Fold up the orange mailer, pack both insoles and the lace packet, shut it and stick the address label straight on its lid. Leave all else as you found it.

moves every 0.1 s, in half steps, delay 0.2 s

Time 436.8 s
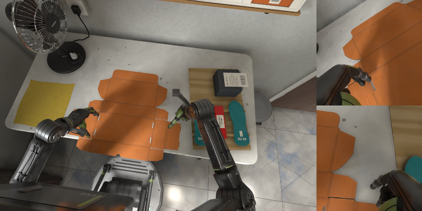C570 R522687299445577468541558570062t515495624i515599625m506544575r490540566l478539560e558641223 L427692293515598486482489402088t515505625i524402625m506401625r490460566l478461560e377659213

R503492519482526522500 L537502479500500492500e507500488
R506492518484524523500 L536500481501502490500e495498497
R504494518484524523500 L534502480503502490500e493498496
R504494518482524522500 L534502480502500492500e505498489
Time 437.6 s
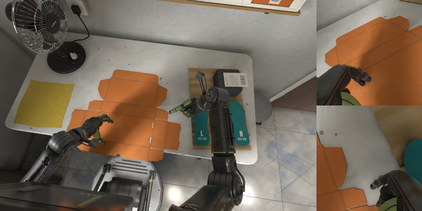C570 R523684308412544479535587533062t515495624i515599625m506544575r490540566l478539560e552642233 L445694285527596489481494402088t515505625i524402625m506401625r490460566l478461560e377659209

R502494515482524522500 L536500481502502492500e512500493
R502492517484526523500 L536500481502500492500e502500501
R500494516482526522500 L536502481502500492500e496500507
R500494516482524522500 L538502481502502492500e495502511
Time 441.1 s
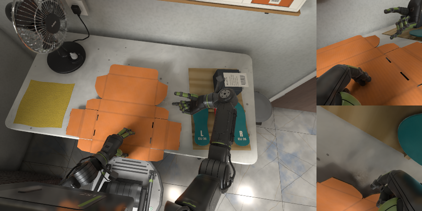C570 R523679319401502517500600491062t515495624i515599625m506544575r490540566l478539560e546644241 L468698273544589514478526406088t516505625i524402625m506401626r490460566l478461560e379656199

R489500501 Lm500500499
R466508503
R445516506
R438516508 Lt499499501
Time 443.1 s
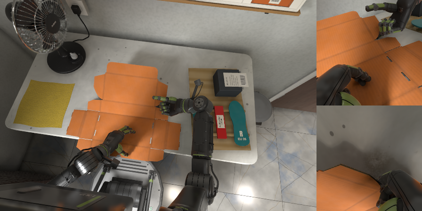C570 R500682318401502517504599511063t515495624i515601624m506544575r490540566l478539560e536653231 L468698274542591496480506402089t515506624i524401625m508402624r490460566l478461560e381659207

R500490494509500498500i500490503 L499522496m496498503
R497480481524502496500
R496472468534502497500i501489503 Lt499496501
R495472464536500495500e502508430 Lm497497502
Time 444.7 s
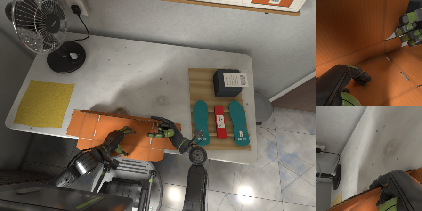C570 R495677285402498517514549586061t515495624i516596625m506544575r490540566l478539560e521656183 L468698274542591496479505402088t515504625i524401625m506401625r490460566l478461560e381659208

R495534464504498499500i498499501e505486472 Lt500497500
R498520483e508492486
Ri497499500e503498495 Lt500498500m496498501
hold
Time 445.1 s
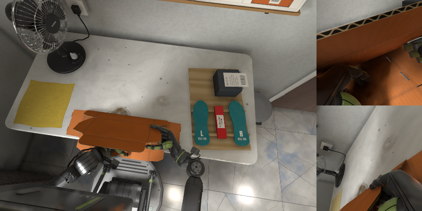C570 R495682277401498517514541590061t515495624i517598626m506544575r490540566l478539560e519654178 L468698274542591496479505402088t515504624i524401625m507401625r490460566l478461560e381659208

Ri496499500
R501496513493500502500i495499500 Lt500498501m496499501
R506476539487500503500
R508466556479500503500
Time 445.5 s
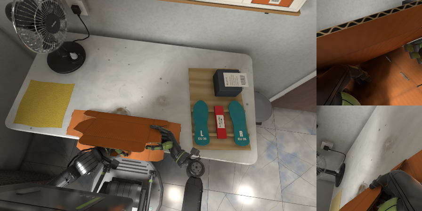C570 R495682278401497517514542590061t515495624i515597626m506544575r490540566l478539560e520654178 L468698274542591496479506402089t515504624i524401625m506401625r490460566l478461560e381659208

R507470558470498504500i498501499
R505478553463498507500
R505482551463500507500i500502499
R507488552463500507500 Lt501498500
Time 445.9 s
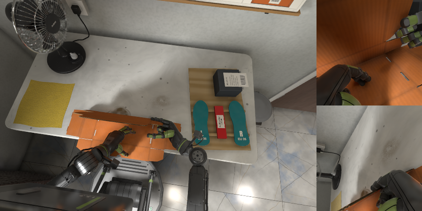C570 R496675290401498517512560579061t515495624i513597625m506544574r490540566l478539560e530654187 L469698274542591496479505402089t515505625i524401625m506401625r490460566l478461560e381659208

R506494553464500505500i501501500
R508498554464500505500
R509502550465500505500i501500500 Lm497499502
R525506540472500505500
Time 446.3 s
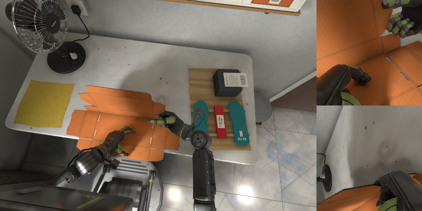C570 R498674301401499517510580560062t515495624i513599625m506544574r490540566l478539560e539654201 L469698274542591496479505402089t515505624i524401625m506401625r490460566l478461560e381659208

R550504522481500503500i502500500
R572502509487500501500i501500500 Lm497498502
R581502501492500500500
R565502499
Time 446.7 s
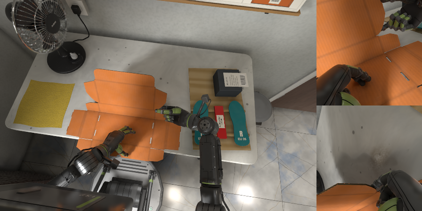C570 R508675306402500518508588546062t515495624i515598625m506544574r490540566l478539560e545651210 L469698274542591496479506402089t515505624i524401625m506401625r490460566l478461560e381659208

R531502500
Lm497498502
hold
hold
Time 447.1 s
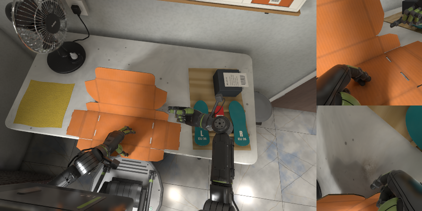C570 R517675306402500517508589545062t515495624i515598625m506544574r490540566l478539560e548649211 L469698274542591496479506402089t515505624i524401625m506401625r490460566l478461560e381659208

R499500504
hold
R500502506
R500504508
hold
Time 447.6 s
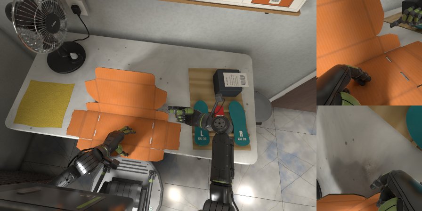C570 R517675306402500517508589545062t515495624i515598625m506544574r490540566l478539560e548649211 L469698274542591496479506402089t515505624i524401625m506401625r490460566l478461560e381659208

hold
hold
R493502496510490494500t500509500i500490498 L499510498495500503500t501500501i500498500m496496502e495500509
R486504490520482487500t500513494i500487493 L499498498498500499500e495500505
R485504488523478483500t500513492i500487489 L498488499t500502500i500499500m497496501
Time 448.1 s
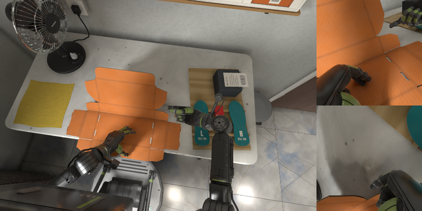C570 R516676306401501516508589546061t515495624i515598625m506544574r490540566l478539560e548649211 L469698274542591497479506402088t515505624i524401625m506401625r490460566l478461560e380659208

R483504485523478483500t500513484i501489484 L497480503498504499500
R481502485525478484500t501509491i500498497 L495482509501516502500t499502499m502500499
R481502485525478484500t499502499i500498498m500500498r500500498l501500498 L494490515503528505500m503502498
R483502485523478483500t500502496i500498497m499500500r501500500l501500500 L495494519503534505500
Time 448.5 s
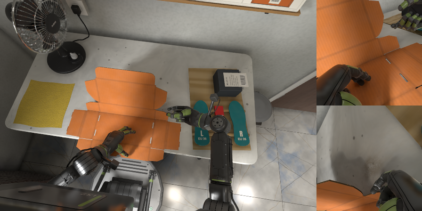C570 R513677302401510501509578562035t516512613i516580611m506544574r490540566l478539560e548650211 L469695274542591496476506403093t515506625i524400625m503397627r490460566l478461560e378659211

R483504485523478483500t499500498i500497497m500500499r500500499l500500499 L494494521505536505500
R482504483525476484500t500501497m500500499r500500499l500500499 L496496522505536505500
R482502483525476484500t500501497i500500498m500500501r500500501l500500501 L497496518505536505500
R482500483523478483500t500500501i500499499m500499500r499500500l501500500 L497496518505536505500
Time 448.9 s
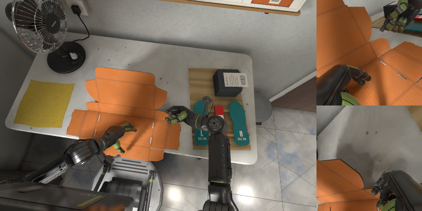C570 R510679298404524486505564577031t516515609i516578610m506544574r490540565l479539559e548649210 L467694278535593489452508413093t515507624i524400625m506399625r490460566l478461560e370659229

R482500483523478485500m500500499r500500499l500500499 L497496518505536503500
R482502483524478486500t500500499m500500501r500500501l501500500 L497496520505536503500
R482502483525478484500t500502498i500500499m500500499r500500499l500500499 L495496519505536505500
R480502482523478483500i500500499m500500499r500500499 L495496519507536506500
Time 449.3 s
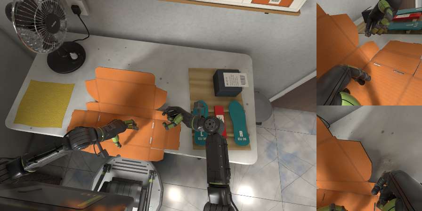C570 R506680294411538475497549587031t515515610i516578609m506543573r490540565l479539558e548649208 L467693282528595484430509429093t515507624i524400625m506399625r490460566l478461560e366655246

R480502482523478483500m500500497r500501498l500500498 L495498519507536504500
R480502480525478484500t500498500i500501500m500500501r500500501l500500501 L495498519505536503500
R482500481524478486500t500499500i500499500m500500501r500500501l500500501 L493498519505534505500
R482500481523478485500m500500501r499500500l501500500 L493500519507536506500
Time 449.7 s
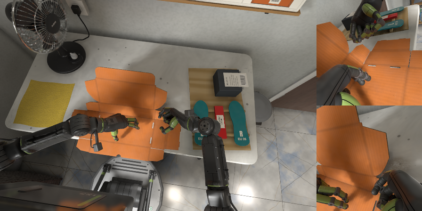C570 R503681290421554469486533593029t515517608i516577608m506544572r490540564l479539557e549649206 L466693287519597482413508452093t515507624i524400625m506399625r490460566l478461560e364648261

R480502480523478483500t500501500i500499500m500500498r500500498l500500499 L495502519507536504500
R481502478525478484500l500500498 L497504520507536504500
R481502478524478486500t500500499i500501499m500500502r500500502l500500502 L499506520507536506500
R481502478524478486500r500500502l500500502 L501510521507534504500
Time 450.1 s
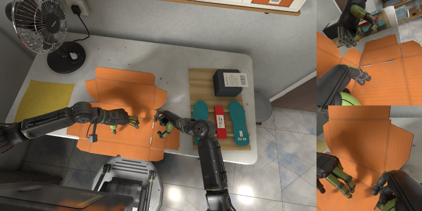C570 R500683286434568468473518594029t515516608i516577608m506544572r490540564l479539558e549648204 L465693292510598483403506478093t515507624i524400625m506399625r490460566l478461560e366643271

R478500480525478484500 L504512518505530503500
R479502478523476483500r500500501 L503510511503520503500
R481502478523478483500 L501508502
R481502478525478484500 L498510499
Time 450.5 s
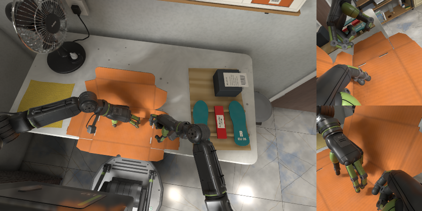C570 R496684282448581472457504590029t516516607i516578607m506543574r490540565l478539559e550647201 L465696296503599485400503502093t515507624i524400625m506399625r490460566l478461560e372640278

R480502476524478486500 L499510498
R477504477524482486500 L499508498
R473508476524486486500e487502472 L499510498
R460514471526498488500e468508448 L497514497t500498501m500500501
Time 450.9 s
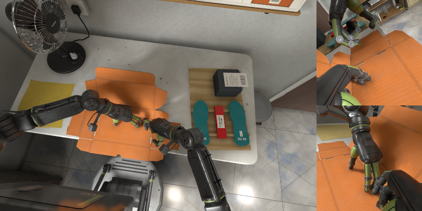C570 R493685277462590480443494582029t516516607i516578607m506543574r490540566l478539559e550646197 L466697296503599486400503503093t515508624i524400625m506400625r490460566l478461560e372640277

R447520467527510493500e447510426 L497518497
R439522465528518495500 L495522497m500498501
R438524467530522496500 L493524496t499496501
R438526467531522494500 L493526496m499497501
